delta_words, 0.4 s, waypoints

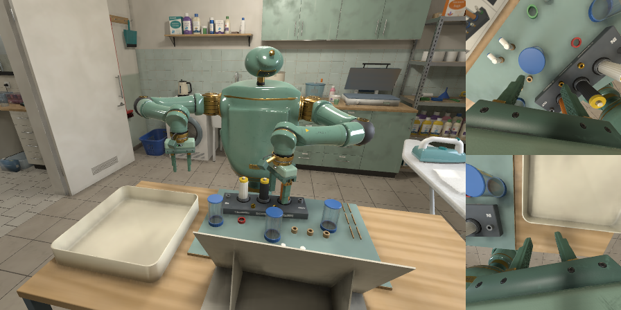R -203 433 866, -1 100 -1, -99 -1 -14, 45. L 157 453 709, -2 100 0, -37 -1 93, 72. Base. Camera 1479, 0 40 92, 100 0 0

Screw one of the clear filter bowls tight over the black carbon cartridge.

R right 1 tipaway 0 L left 16 down 5 near 37 ccw 17 tipright 1 B500500499
